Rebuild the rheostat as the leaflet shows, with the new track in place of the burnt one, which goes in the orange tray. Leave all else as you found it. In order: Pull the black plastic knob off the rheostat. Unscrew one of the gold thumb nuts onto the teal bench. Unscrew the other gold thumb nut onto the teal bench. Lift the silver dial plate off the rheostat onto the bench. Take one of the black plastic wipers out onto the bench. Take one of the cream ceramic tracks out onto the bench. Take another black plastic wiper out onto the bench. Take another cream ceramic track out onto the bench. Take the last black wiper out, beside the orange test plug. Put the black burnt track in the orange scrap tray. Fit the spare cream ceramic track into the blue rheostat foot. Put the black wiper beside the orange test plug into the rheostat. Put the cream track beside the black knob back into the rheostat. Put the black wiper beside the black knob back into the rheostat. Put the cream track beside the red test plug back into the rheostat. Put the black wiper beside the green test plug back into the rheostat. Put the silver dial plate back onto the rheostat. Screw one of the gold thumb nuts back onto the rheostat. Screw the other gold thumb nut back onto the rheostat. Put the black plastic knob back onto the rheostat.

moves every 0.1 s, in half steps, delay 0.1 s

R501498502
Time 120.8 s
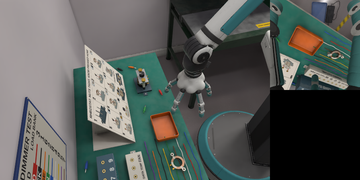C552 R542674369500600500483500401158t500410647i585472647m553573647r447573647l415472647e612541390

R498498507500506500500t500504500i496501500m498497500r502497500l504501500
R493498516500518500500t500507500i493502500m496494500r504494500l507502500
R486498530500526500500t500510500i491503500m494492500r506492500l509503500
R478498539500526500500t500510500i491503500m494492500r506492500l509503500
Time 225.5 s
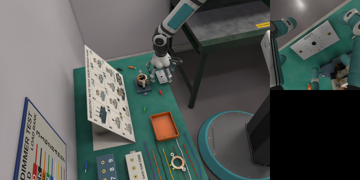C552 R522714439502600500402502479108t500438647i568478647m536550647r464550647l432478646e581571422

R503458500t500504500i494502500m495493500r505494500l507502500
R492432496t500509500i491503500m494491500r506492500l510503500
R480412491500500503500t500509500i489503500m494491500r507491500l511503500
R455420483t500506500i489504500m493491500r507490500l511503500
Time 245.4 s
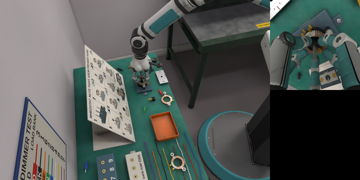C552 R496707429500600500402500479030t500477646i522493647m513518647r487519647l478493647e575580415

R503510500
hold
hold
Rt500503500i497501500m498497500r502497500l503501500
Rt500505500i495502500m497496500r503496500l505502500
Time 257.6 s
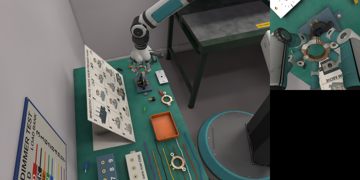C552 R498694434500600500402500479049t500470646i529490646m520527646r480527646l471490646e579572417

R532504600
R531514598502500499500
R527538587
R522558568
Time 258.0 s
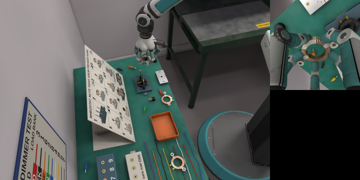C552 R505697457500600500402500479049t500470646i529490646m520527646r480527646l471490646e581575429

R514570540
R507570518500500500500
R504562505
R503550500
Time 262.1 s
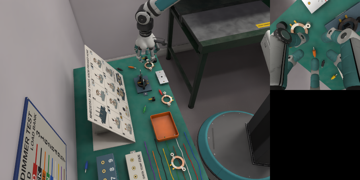C552 R501691447500600500402500479040t500472647i527491647m517523647r483523647l474491647e581570421

R477498421t500501500i498501500m499498500r501498500l502501500
R484498439t500504500i496501500m498497500r503497500l504501500
R489498458498500501500i498501501
R496498480t500502500i497501499m498497499r502497499l504501499
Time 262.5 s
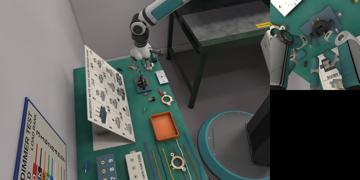C552 R497691432501600500402501479035t500474646i524492646m515520646r485520646l477492646e580571416

R501498494t500506497i490503495m494491495r506491495l510503495
Rt500500501i499500500m499500500r500499500l500501500
Rt500503498i496501498m497497498r503496498l504501498
R501502502t500506498i492503497m495494497r505494497l507502497
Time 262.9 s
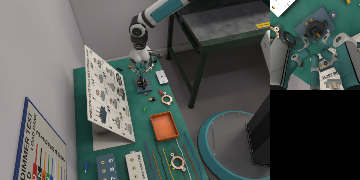C552 R496691429500600500402500479022t500479645i518494644m511515644r489515644l483494644e579571414

R501516502t500499501i503499502m502503502r498503502l496499502
R503532503l494498503
R503546503
R503556500
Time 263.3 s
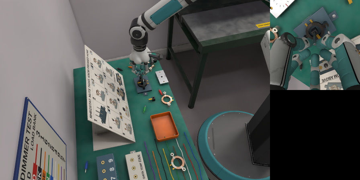C552 R496697429500600500402500479026t500478646i520494646m512517646r488517646l480494646e577575415

R503554500
R501548502
R501540502
R503534500
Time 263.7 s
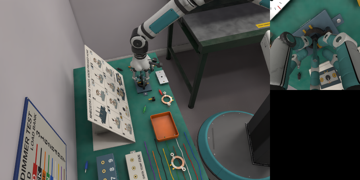C552 R496707429500600500402500479029t500477647i522493646m513519646r487518647l479493646e574581415

R503526500
R503518500
R501508502
hold
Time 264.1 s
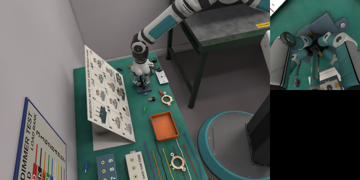C552 R496714429500600500402500479029t500477647i522493646m513519646r487518647l479493646e573585416

hold
Rt500502500i499500500m499499500r501499500l501500500
Rt500505500i496501500m498496500r503496500l504501500
hold
Rt500505500i496502500m497496500r503496500l504502500
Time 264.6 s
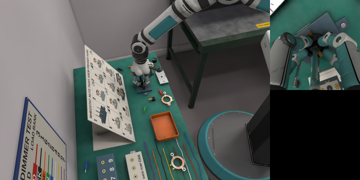C552 R496714429500600500402500479027t500479647i521493646m513518647r488517647l479493646e573585416

Rt500505500i495502500m497496500r503496500l504502500
Rt500505500m497496500r503496500l504502500
Rt500505500i495501500m498498500r500499500l505501500
Rt500500499i495502500m500500499l505501500
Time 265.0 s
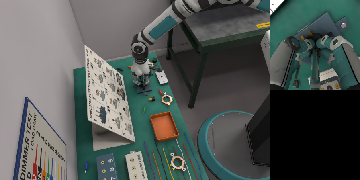C552 R496714429500600500402500479016t500485647i516495647m510514647r490513648l485495647e573585416

Ri500500499m500500499r500500499l505502500
Rt500505498i495501497m496494497r505494497l504501498
Rt500509497i491502495m493490495r507490495l508503495
R503496500t500510496i488503494m492489494r508489494l510503493
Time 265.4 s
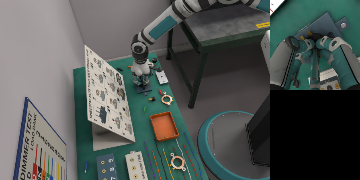C552 R496714429500600500402500479017t500485647i515495647m510514647r490514647l486496648e573585416

R503484500t500508496i491503495m494491495r506491495l508502494
R501470502
R501458502i491503495r506491494l509502495
R503454500
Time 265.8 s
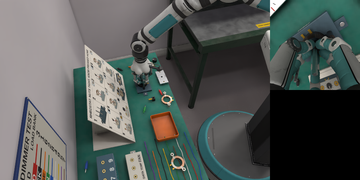C552 R496711429500600500402500479014t500486647i514496647m509513647r491513647l487496646e573583416

R503452500i490503494m494491494r507490494l509502495
R503454500t500508495m494490494
R503454500t500509495
R501454502l510502494
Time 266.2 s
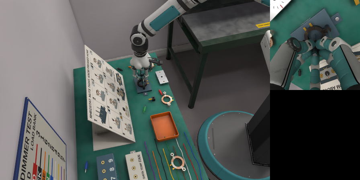C552 R496701429500600500402500479014t500486647i514496647m509513647r491513647l487496646e576577415

R503456500i489503494r507489493
R504460502m493490494
R504476502
Rl510502494
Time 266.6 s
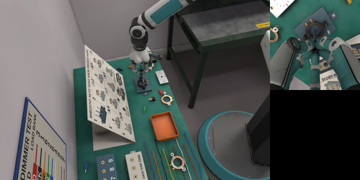C552 R496691429500600500402500479014t500486647i514496647m509513647r491513647l487496646e579571415

Rt500510495i488503493m493489493l511502494
Rr508489493
R501498504
R499498521
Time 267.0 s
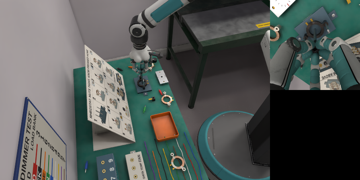C552 R496691429500600500402500479014t500486647i514496646m509513647r491512647l487496646e579571415

R499498542
R496498568500500503500
R493498586
R493498596
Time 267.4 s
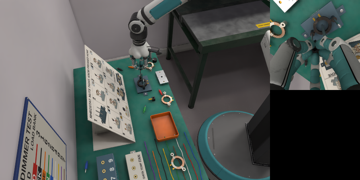C552 R495691437499600500402499479014t500486647i514496646m509513647r491512647l487496646e579573419

R493500599501500502500
R491512597
R494526590501502502500
R495546573
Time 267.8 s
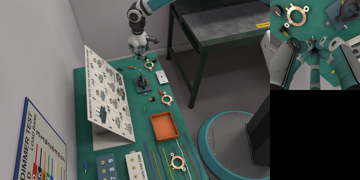C552 R493692459499600500402499479014t500486647i514496646m509513647r491512647l487496646e578580429

R497562554
R498568530503500503500
R500564510
R501552502
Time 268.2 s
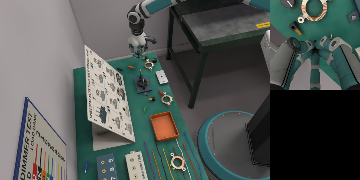C552 R492705471498600500402498480014t500486647i514496646m509513647r491512647l487496646e575593435

R503544500
R503532500
R502522499
R502510499
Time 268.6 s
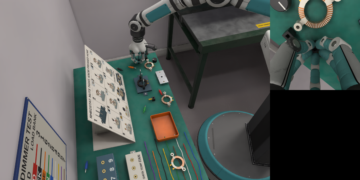C552 R492716471498600501402498480014t500486647i514496646m509513647r491512647l487496646e574600436

R502502499498500501500
Rm494489494r507488493l511501494
hold
Rt500508496i491502495m495492496r505491495l508501496
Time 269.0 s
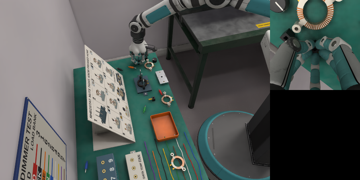C552 R492717471497600500402497480014t500486647i514495646m509512647r491512647l487496646e574601436

Rt500503499i497501499m498497499r502497499l503501499
R503500500500502500500t500499500i501500500m500501500r500501500l499500500
hold
Rt500499499m500501499r500501499l499500499
Ri501500499m501501499r499501499
Rt500497500i503499500m502503500r498503500l497499500
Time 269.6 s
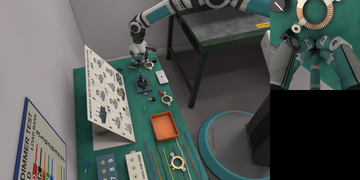C552 R492717471497600500402497481017t500484647i515495647m510514647r490514647l485496646e574601436

Rt500492500i507497500m504506500r496506500l493497500
R503494500t500490500i509497500m507509500r494508500l490496501
R502478499t500490500i511496500m507509500r494508500l489496501
R502456499500498500500t500490500i511496500m507509500r494508500l488496501
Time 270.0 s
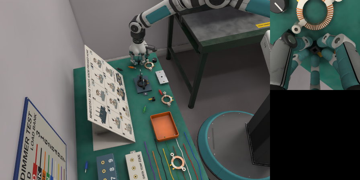C552 R492717471497600500402497481029t500477647i521493646m513519646r487518647l480494646e574601436

R502430496t500490500i511496500m506509500r494509500l489496500
R504414492t500489500i511496500m506509500r493509500l488496500
R504412471t500489500i512497500m507510500r493510500l488496500
R507424445500500497500t500489500i512497500m507510500r493510500l488496500
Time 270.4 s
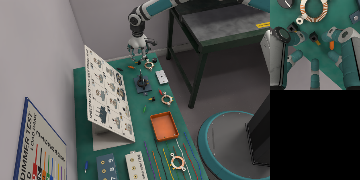C552 R492704470497600500402497480055t500465647i533489646m521529646r480528647l467489647e576591435

R511448422t500491500i509497500m506508500r494508500l491497500
R512470407499498498500m503504500
R511486403499498498500
R511494403
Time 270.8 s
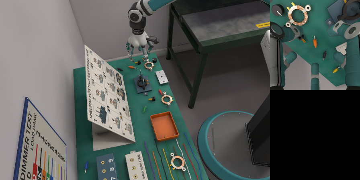C552 R494692455498600500402498480079t500453647i545485646m528539646r473538647l455485647e579578426

R512498410499500498500
R511498422
R509498441499498498500
R507498458
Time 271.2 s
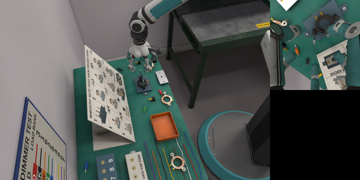C552 R495691435499600500402499479080t500452647i546485646m528539646r472539647l454485647e580572417

R505498478499500498500
hold
hold
hold
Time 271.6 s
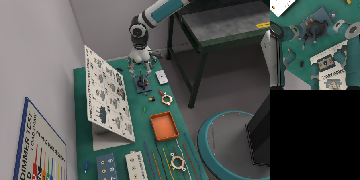C552 R496691429500600500402500479080t500452647i546485646m528539646r472539647l454485647e580571414

R503518503
R503538503
R501556502
R501562502
